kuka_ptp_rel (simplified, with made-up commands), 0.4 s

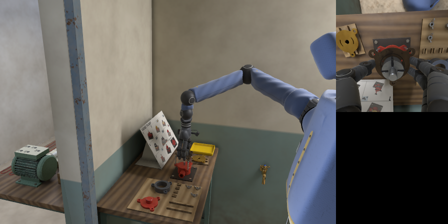R joints 109 52 -119 105 -73 7 51, 739 -389 141, 0 1 -100, 1 100 1, 83, tips 0 -53 177, 15 52 178, -15 52 178. Torso joints 735. Base. Camera 295 1045 882, 35 -89 -30, -93 -37 1

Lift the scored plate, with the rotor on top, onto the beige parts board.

PTP_REL {A1 0.08, A2 -0.02, A3 0.29, A4 0.03, A5 -0.32, A6 0.13, A7 0.06}
GRIP(68.2)
SET_torso({t1 1.6})
